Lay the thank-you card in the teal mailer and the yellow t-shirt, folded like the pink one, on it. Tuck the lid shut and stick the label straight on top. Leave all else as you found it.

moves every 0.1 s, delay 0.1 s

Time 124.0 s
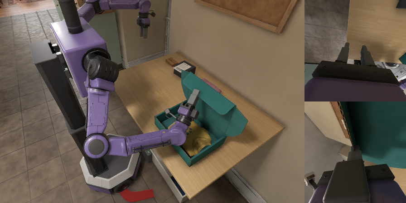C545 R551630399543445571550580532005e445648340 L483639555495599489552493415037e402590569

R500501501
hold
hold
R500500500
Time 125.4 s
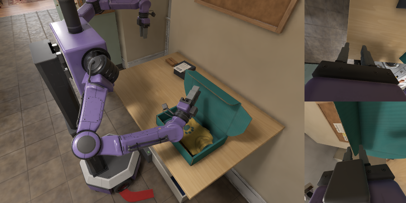C545 R549626397553465577532593520024e443631329 L483639555495599489552493415037e402590569

R491489496489500517500
R489489494490500516504
R487490492490500516500
R486490492491500515500
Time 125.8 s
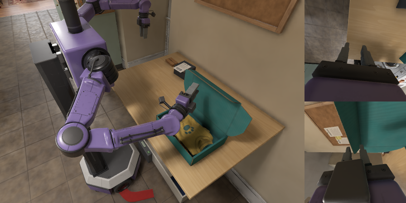C545 R547623396558485580514599509028e438616324 L483639555495599489552493415037e402590569

R485491492492500513500
R484492491493500510500
R483494490494500509500
R483495490495500508500
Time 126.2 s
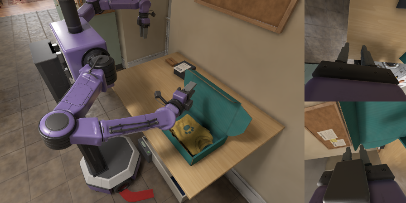C545 R542620393559500581500600500028e432601324 L483639555495599489552493415037e402590569

R488496492
R493498496
hold
hold
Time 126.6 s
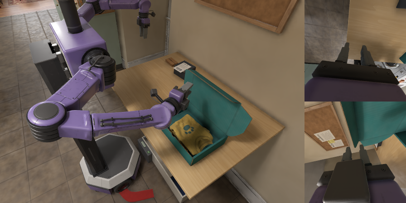C545 R538619391559506580494600496028e428594325 L483639555495599489552493415037e402590569

R500500500
hold
B499500500
B490500500
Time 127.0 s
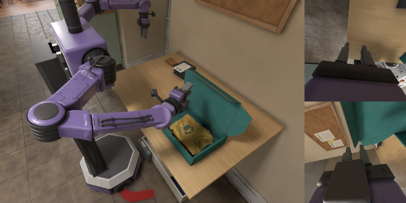C545 R538619391559506581494600496028e427594325 L483639555495599489552493415037e402590569

B476500500
B462500500
B456500500
B461500500
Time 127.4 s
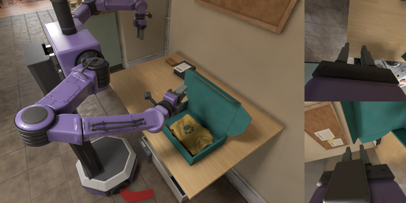C545 R530619386559507581494600496028e420594321 L474640549494599488552493415037e395590564

B475500500
B491500501
B499500506
B501500513
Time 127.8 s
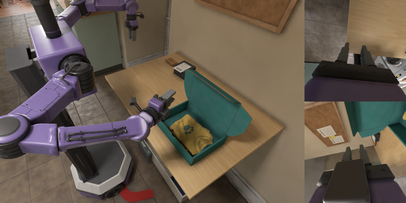C545 R520618380559506581495600497028e410594315 L464639544495599489553493415037e385590558

B500500522
L494497498 B499500530
R496498498 B498500537
R500500501 B497500544
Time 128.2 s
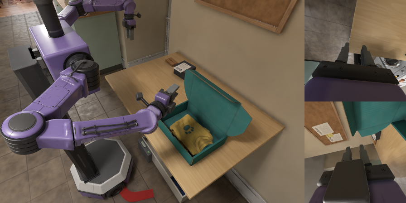C545 R523619390553506584495600496028e417594316 L457639549496599488558493419037e378590558

R503501503 B497500550
B498500557
R499499501 B498500562
L498499500 B497500568
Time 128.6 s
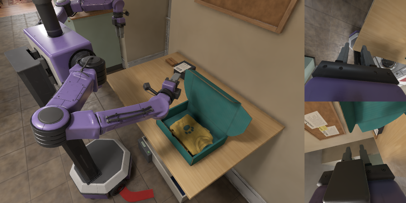C545 R527619411540506592495600495028e431594321 L437639558497599488570493429037e358590555

R499499501500499500500 B496500572
B496500577
L499500500 B496500580
B496500583
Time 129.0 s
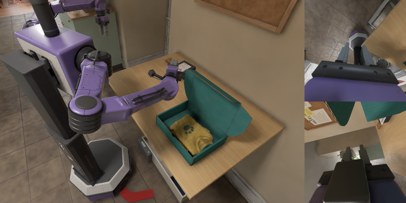C545 R526619441519506598496600494028e452594332 L406639565500599487583493445037e331590545

B496500585
B496500586
B496500587
B496500587
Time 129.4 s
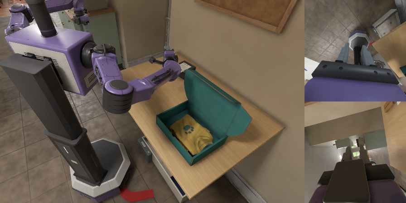C545 R517619474494506600498600493028e472594350 L370639565503599488594493468037e302590527

B496500587
B496500586
B496500584
B496500580
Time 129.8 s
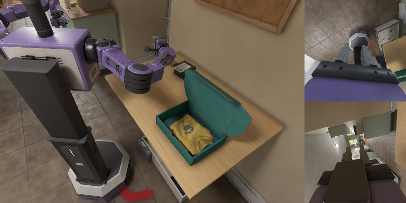C545 R500619504469506595499600493028e487594373 L335639555506599489599493492037e278590502

B496500576
B496500572
B496500568
B497500563
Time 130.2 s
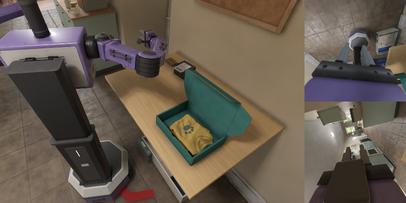C545 R479619526449506586501600493028e495594396 L307639540508599491599493514037e263590475

R500500499 B497500557
B497500550
R501500499 L501500501 B498500543
B498500536
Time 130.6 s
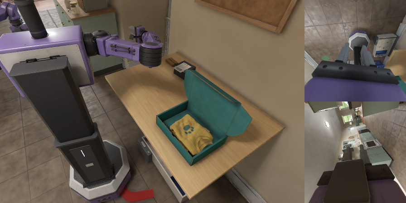C545 R461619539436506577502600493028e498594414 L288639525510599492595493530037e256590453

B499500529
B499500521
R501500500500501500500 B499500514
R501500500 L501500501
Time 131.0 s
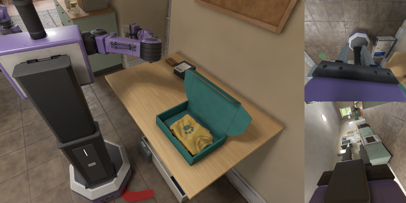C545 R452619544430506571502600494028e498594424 L281639517510599493593493537037e253590441

R502500499 B496500501
B488500499
B477500500
B467500501
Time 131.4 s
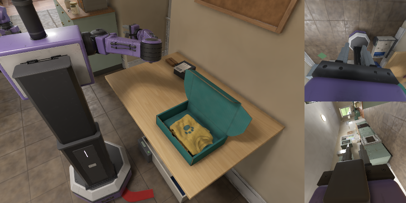C545 R452619542431507572503600493028e498594422 L282640515511599492592493537037e254590438

B459500502
B451500502
B444500501
B438500501
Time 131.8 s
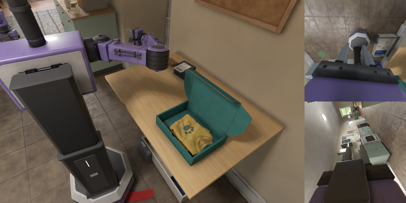C545 R459619525430506572503600493028e504594407 L289639497510599493592493538037e260590423

B434500501
B431500501
B429500500
B428500500
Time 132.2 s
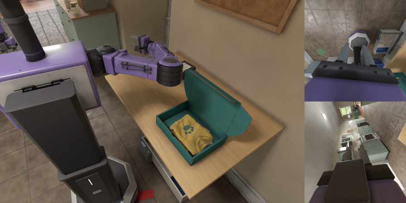C545 R470619499430506571502600494028e515594382 L299639471510599493592493538037e271590397

B430500500
B433500501
B437500501
B441500500
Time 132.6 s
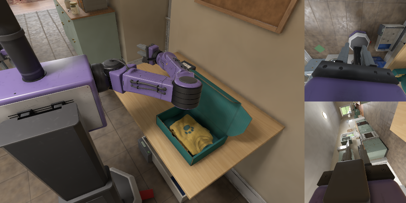C545 R481619472430506571502600494028e526594355 L310639444510599493592493538037e282590370

B448500500
B456500500
B465500500
B474500500
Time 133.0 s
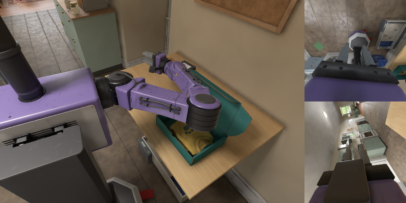C545 R489619452430506571502600494028e535594334 L318639424510599493592493538037e291590349

B483500500
hold
hold
hold
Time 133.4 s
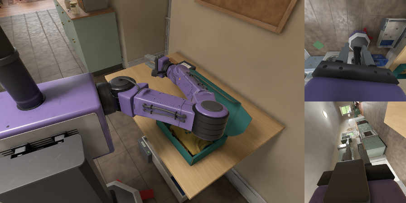C545 R491619447430506571502600494028e538594327 L320639418510599493592493538037e294590342

hold
hold
hold
hold
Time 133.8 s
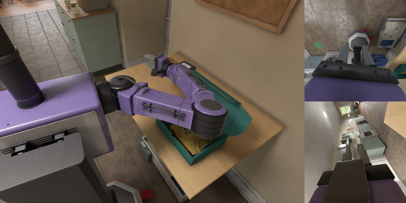C545 R491619447430506571502600494028e538594327 L320639419510599493592493538037e293590342

hold
hold
hold
hold
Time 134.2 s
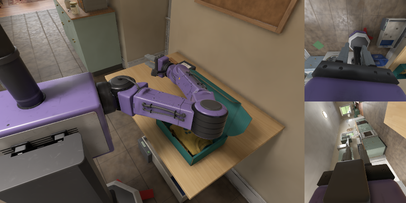C545 R491619447430506571503600494028e538594327 L320639420510599493592493538037e294590342

hold
B500500498
B500500493
B500500485
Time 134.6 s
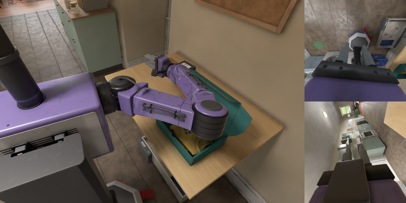C545 R492619447430506572502600494028e538594327 L321639420510599493592493538037e294590342

B500500477
B500500469
R502500499 B500500462
L501500501 B500500455
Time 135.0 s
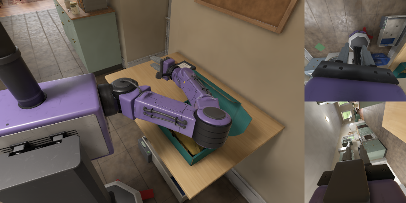C545 R500619442436506576502600493028e538594320 L328639427510599492595493531037e295590350

L501500501 B500500449
B500500442
B500500436
B500500431
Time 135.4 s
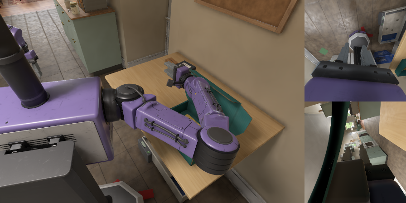C545 R518619428448506585501600493028e536594303 L346639441509599491599493516037e301590369

R501500499 L501500500 B500500427
B500500423
B500500420
B500500417
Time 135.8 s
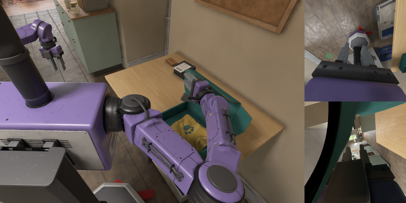C545 R539619405468506595499600493028e530594280 L374639455506599489600493494037e314590393

B500500415
B500500413
B500500413
B500500413
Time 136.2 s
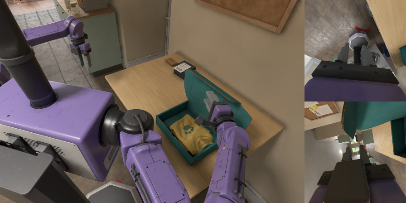C545 R557619373492506600498600493028e517594255 L408640463503599488595493470037e335590418

L500499500 B500500414
B500500416
B500500419
B500500422
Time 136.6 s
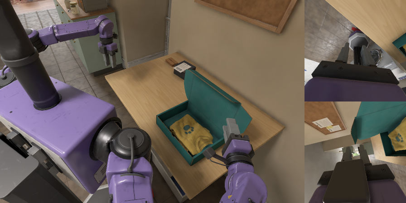C545 R565619339517506598496600494028e497594234 L444639462500599487585493447037e362590437

B500500425
B500500430
B501500435
L499500500 B501500441
